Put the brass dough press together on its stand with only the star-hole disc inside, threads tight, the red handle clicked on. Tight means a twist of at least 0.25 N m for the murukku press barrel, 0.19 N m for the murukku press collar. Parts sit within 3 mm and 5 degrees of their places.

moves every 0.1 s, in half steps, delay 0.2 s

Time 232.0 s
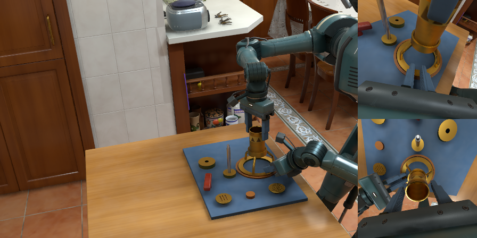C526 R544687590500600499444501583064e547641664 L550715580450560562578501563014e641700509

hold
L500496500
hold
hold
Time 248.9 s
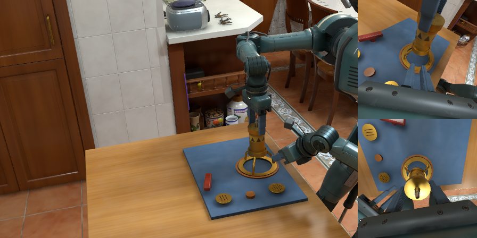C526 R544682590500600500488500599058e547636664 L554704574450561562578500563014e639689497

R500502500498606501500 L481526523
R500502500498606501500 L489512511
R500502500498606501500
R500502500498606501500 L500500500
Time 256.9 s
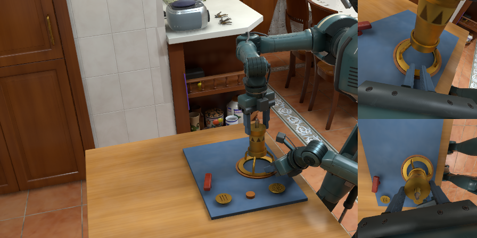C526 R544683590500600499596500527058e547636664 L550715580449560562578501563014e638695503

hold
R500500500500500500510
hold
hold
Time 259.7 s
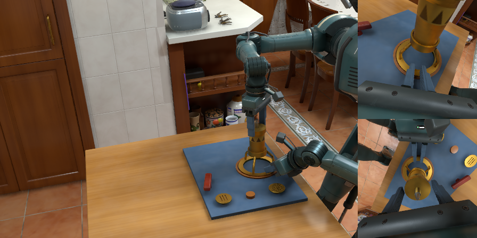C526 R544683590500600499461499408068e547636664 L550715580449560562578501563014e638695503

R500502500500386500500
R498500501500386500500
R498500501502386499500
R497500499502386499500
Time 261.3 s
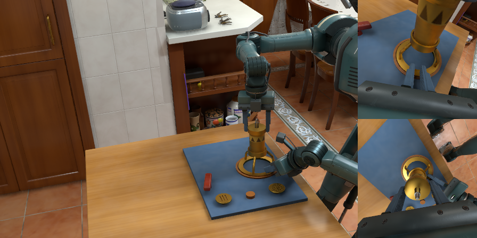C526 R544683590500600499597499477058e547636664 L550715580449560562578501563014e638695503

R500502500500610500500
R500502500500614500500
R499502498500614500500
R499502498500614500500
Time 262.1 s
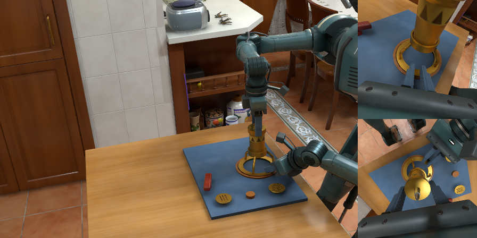C526 R544683590500600499480499402058e547636664 L550715580449560562578501563014e638695503

R500502500497616499500
R500502500497616499500
R500502500498614501500
R500500500500614500500
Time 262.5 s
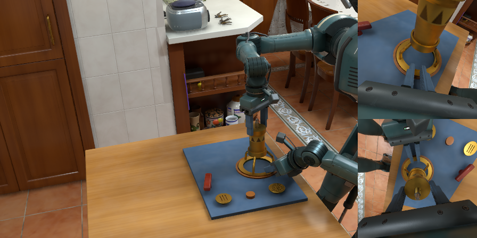C526 R544683590500600499414500450058e547637664 L550715580449560562578501563014e638695503

R500500500500614500500
R500500500500614500500
R500500500500614500500e500494504
R500500500500614500500
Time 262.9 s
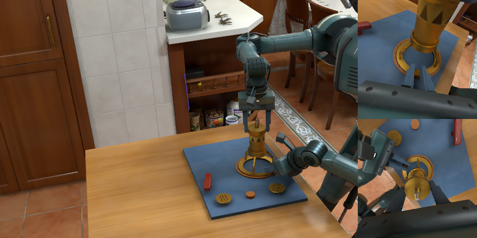C526 R544683590501600499404501529057e547637664 L550715580449560562578501563014e638695503

R500500500500614500500
R500500500500614500500
R500500500500614500500
R500500500500614500500
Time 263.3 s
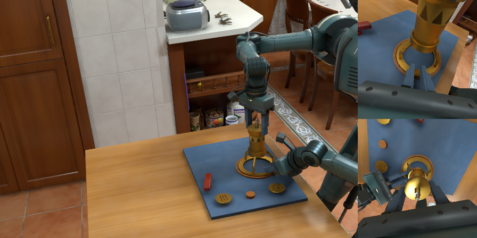C526 R544683590501600499457501590057e547636664 L550715580449560562578501563014e638695503

R500500500500614500500
R500500500500614500500
R500500500500614500500
R500500500500616500500
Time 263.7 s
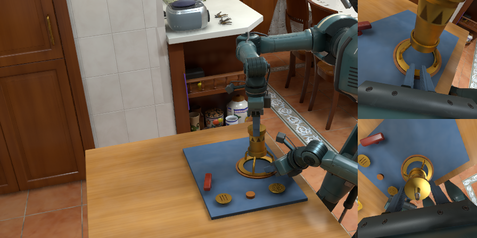C526 R544683590501600499537501593057e547636664 L550715580449560562578501563014e638695503

R500500500500616500500
R500500500500606500500
R500500500500568500500
hold
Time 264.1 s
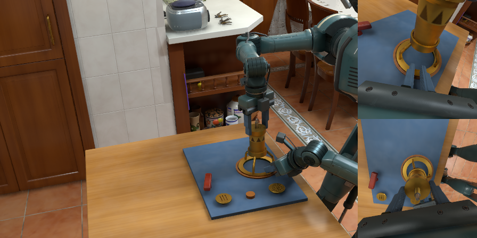C526 R544683590501600499593500536057e547637664 L550715580449560562578501563014e638695503

hold
R499500498500500500500
R499500498500500500510
hold
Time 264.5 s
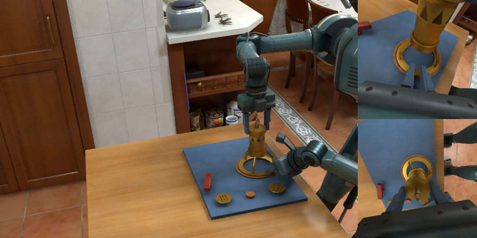C526 R544683590501600499597500525058e547637664 L550715580449560562578501563014e638695503

hold
hold
R498502501500492500500
R500502500500454500500
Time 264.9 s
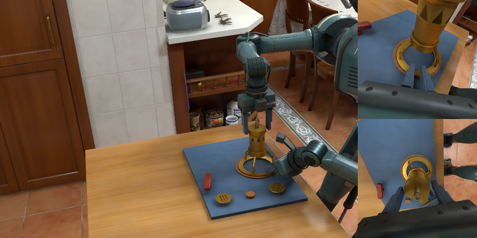C526 R544683590501600499597500525067e547637664 L550715580449560562578501563014e638695503

R500502500500414500500
R498500501500392500500
R498500501500388500500
R497500499500386500500
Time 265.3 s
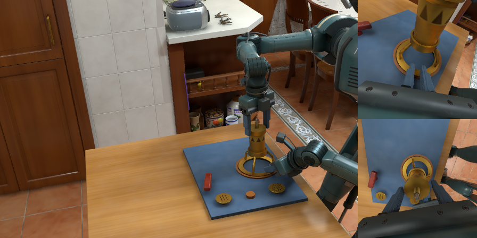C526 R544683590501600499564500577067e547637664 L550715580449560562578501563014e638695503

R497502499501386502500
R497502499501386502500
R500500500500388500500
R500500500502388499500
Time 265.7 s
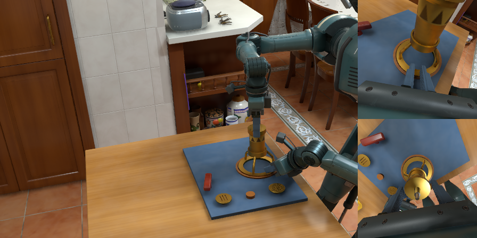C526 R544683590500600499497501600067e547636664 L550715580449560562578501563014e638695503

R498500501500386500500
R497502499500386500500
R497502499500386500500
R499502498502388499500
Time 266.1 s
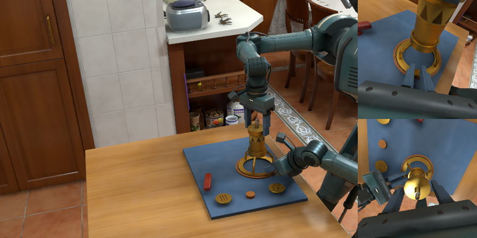C526 R544683590500600499418501557067e547636664 L550715580449560562578501563014e638695503

R500500500500388500500
R500500500500386500500
R498500501500386500500
R497500499500386500500
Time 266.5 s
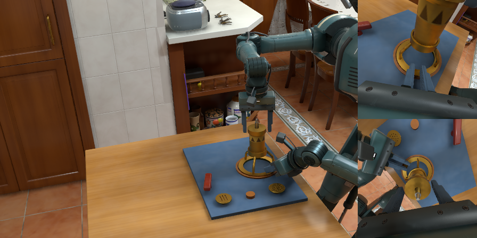C526 R544683590500600499401500489067e547636665 L550715580449560562578501563014e638695503

R497500499500388500500
R497502499502388499500
R500502500502386499500
R500500500500386500500
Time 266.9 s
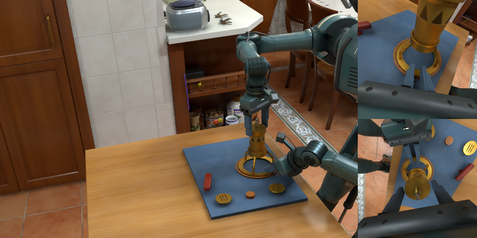C526 R544683590500600499440499420067e547636664 L550715580449560562578501563014e638695503

R500500500500386500500
R497502499500386500500
R497502499500388500500
R498500501500388500500
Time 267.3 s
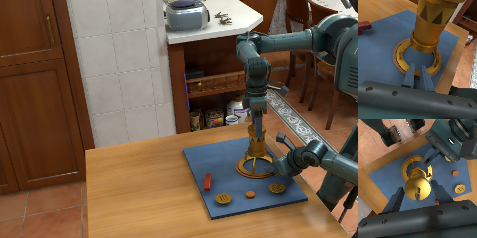C526 R544683590500600499519499402067e547636664 L550715580449560562578501563014e638695503

R500500500502386499500
R500500500502386499500
R499502498500394500500
R497502499500432500500
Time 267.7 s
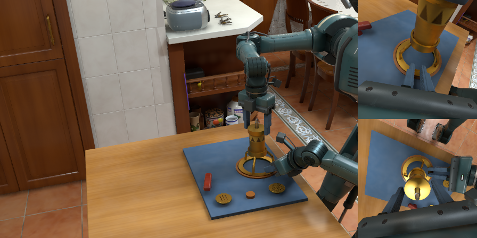C526 R544683590501600499585499447067e547636664 L550715580449560562578501563014e638695503

hold
hold
R500500500500500500479
hold
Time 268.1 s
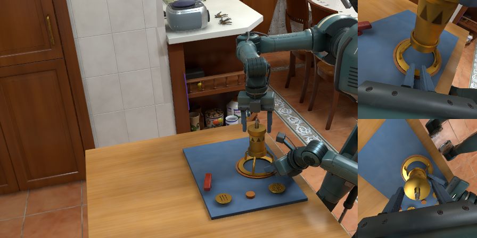C526 R544683590501600499597499475067e547636664 L550715580449560562578501563014e638695503

hold
hold
R500500500500508500500
R500500500500542500500
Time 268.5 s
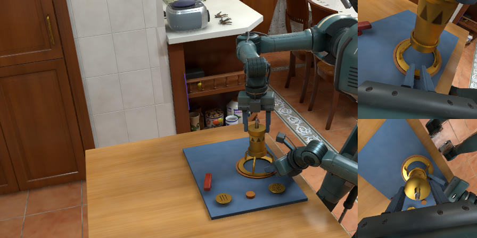C526 R544683590500600499597499475058e547636664 L550715580449560562578501563014e638695503

R500500500500580500500
R500500500500600500500
R500500500500604500500
R500500500500604500500
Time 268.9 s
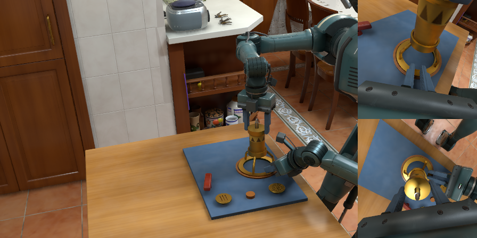C526 R544683590500600499567499426058e547636664 L550715580449560562578501563014e638695503

R500500500500604500500
R500500500500604500500
R500500500498604501500
R500500500498602501500
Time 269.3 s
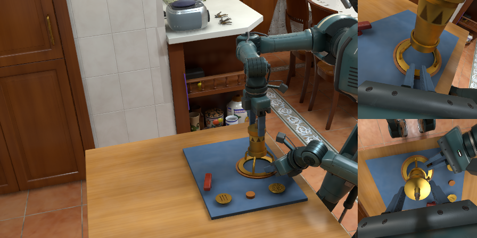C526 R544683590501600499508499400058e547636664 L550715580449560562578501563014e638695503

R500500500500602500500
R500500500498604501500
R500500500498604501500
R500500500498604501500
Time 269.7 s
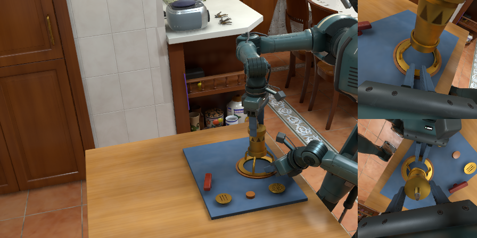C526 R544683590500600499438500422058e547636664 L550715580449560562578501563014e638695503

R500500500498604501500
R500500500498604501500
R500500500498604501500
R500500500501604502500
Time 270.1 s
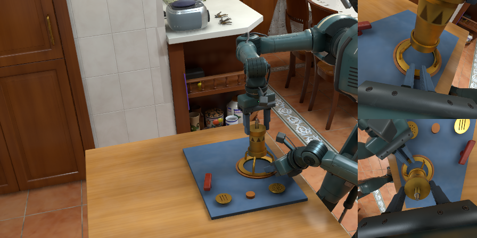C526 R544683590501600499401501486058e547637664 L550715580449560562578501563014e638695503

R500500500501596502500
R500500500500562500500
hold
hold
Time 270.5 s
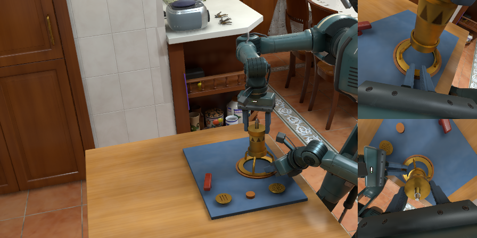C526 R544683590501600499412501548058e547637664 L550715580449560562578501563014e638695503

hold
R500502500501512502500
R500502500501522502500
R500504500500528500500
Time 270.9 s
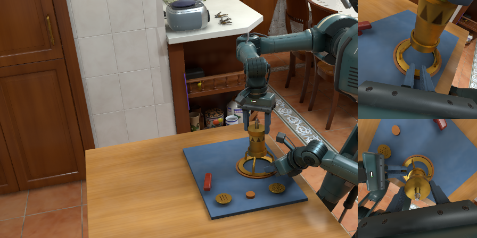C526 R544683590500600499414501551058e547637664 L550715580449560562578501563014e638695503

R500504500500528500500
R500504500500528500500
R500504500500528500500
R500504500502530499500
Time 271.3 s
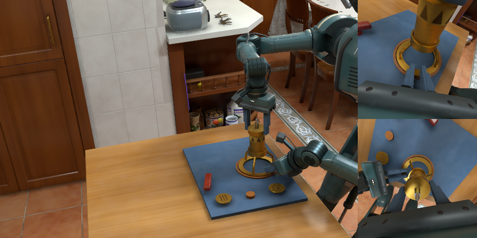C526 R544683590500600499426501567058e547637664 L550715580449560562578501563014e638695503

R500504500502528499500
R500504500500518500500
hold
hold
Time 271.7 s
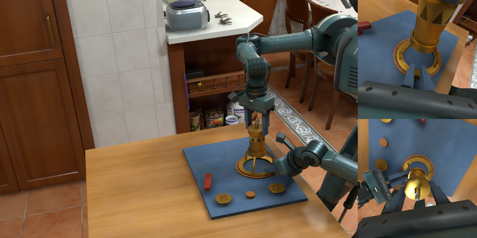C526 R544683590500600499437501578058e547637664 L550715580449560562578501563014e638695503

R500500500500500500500
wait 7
R500500500500500500514
hold
hold
hold
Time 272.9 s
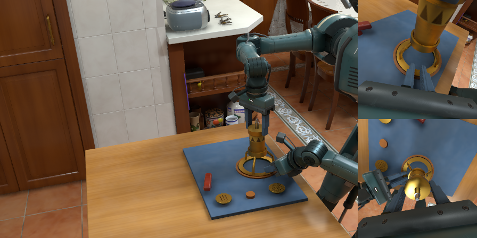C526 R544683590500600499437501578067e547637665 L550715580449560562578501563014e638695503

hold
L502512499
L502500499
L502494499
hold
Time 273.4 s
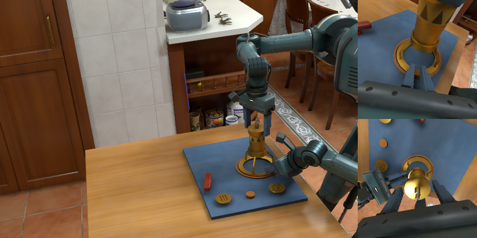C526 R544683590500600499437501578072e547637665 L550715580450561562578500563014e638695503

R500500500
hold
hold
R499486498500502500500 L505486491
R496460495498500501500 L516464480
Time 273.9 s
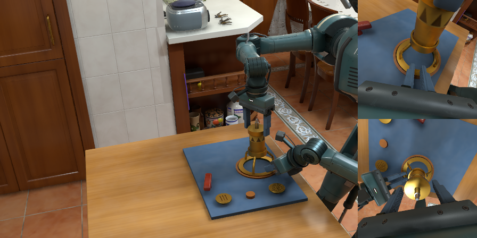C526 R544683590500600499437501578072e547637665 L550714580451561561578500563014e637695503

R481462486490492507500 L522438469
R461490475481484512500 L521418463503500501540
R447516468476478515500 L520408459503500501540
R444524465474476515474 L519404457503500503540
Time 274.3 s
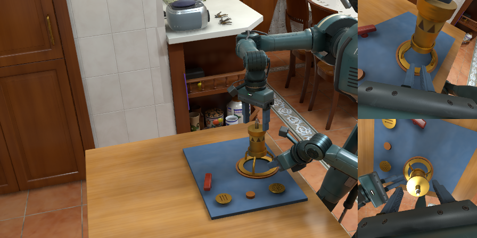C526 R540678587496600492433504574072e547635665 L554702574450561562578500563020e639689496

R445524462472476516500 L519404457503500503540
R445524462472476516500 L517402458503500503540
R446522464472476516500 L517404458503498501540
R446522464472478516500 L518406460503498501534
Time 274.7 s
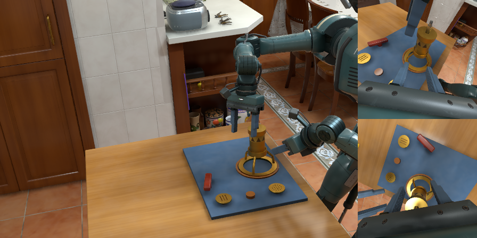C526 R529682580489596474422508562054e547641668 L557684566449559563578500563051e641677487

R448524465472478516500 L517416463503500501500
R449526467474476515500 L513428469
R451528471474476515500 L510448476501500502500
R454532474472476516500 L506466484
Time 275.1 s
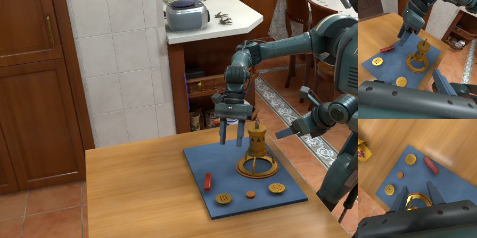C526 R518687573485587453412510547046e548649669 L561665557448557563577500564087e643667481

R458536478472478516500 L503482492
R458540483472478516500
R461544484474476515500
R464550487474476515500
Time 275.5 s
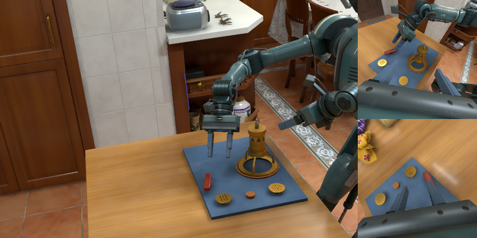C526 R508694568485574435405507530046e551658670 L562658554447556564577500564090e643664480

R474548489478480514500
R485544491484486509500
R495528493492492506500
R498512496
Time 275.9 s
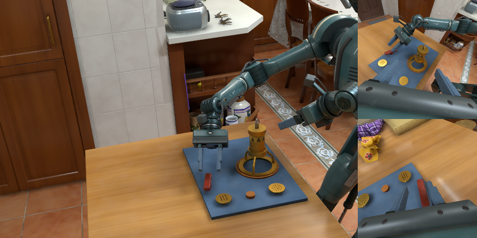C526 R501704565489560421401501514046e554669666 L562658554447556564577500564090e643664480

hold
R500500500
hold
R499512498
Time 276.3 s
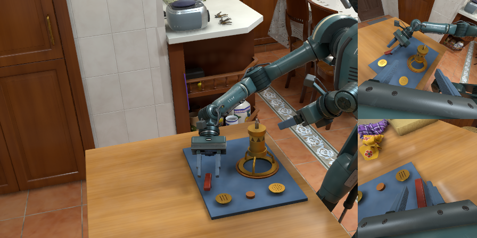C526 R501706565490558419401500512046e555670665 L562658554447556564577500564090e643664480

R498528494
R497538493500502500500
R495538493
R496526495
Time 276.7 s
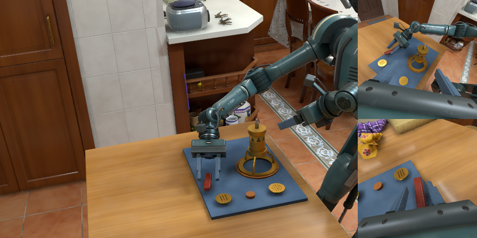C526 R500711564490558419401500512046e556672663 L562658554447556564577500564090e643664480

hold
hold
R500500500500500500460
R500500500500500500460
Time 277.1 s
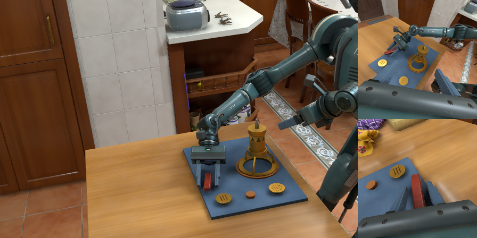C526 R500715563489558419401500513046e557673661 L562658554447556564577500564090e643664480

R500500500500500500460
R500500500500500500466
hold
hold
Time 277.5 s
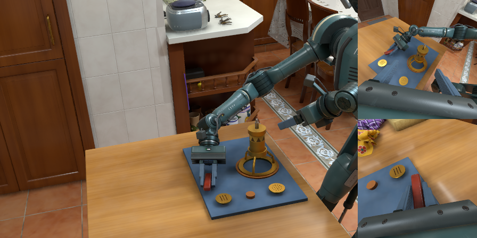C526 R500715563489558419401500513021e557673661 L562658554447556564577500564090e643664480

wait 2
R500474500
R503448501500502500500
R510424509500510500500
R521414515500516500500
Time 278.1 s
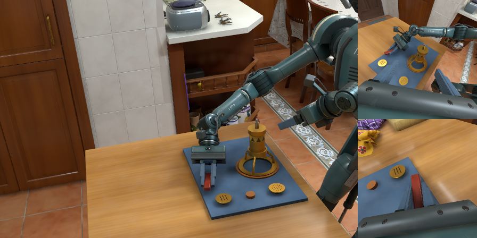C526 R500711563489558419401500513021e556671663 L562658554447556564577500564090e643664480

R527406517500520500500
R531406517499520498500
R532406519499522498500
R532406519499522498500
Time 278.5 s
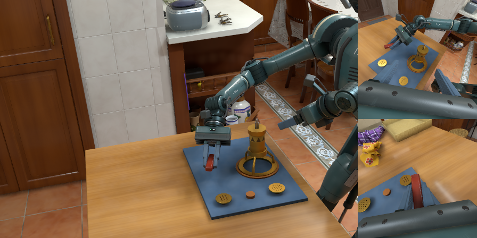C526 R504693566479558421403499525021e552662675 L562658554447556564577500564090e643664480

R537408521499524498500
R543416525499524498500
R558434534499526498500
R572454541499526498500
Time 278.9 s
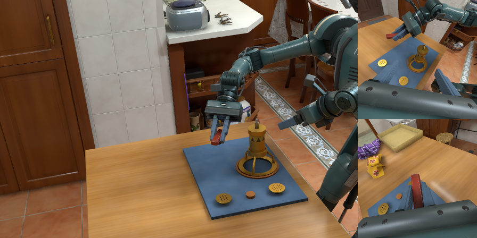C526 R512673571467558426409499541021e551654683 L562658554447556564577500564090e643664480

R582476546499524498500
R585492547501522497500
R580502545501520497500
R571506540502518499500
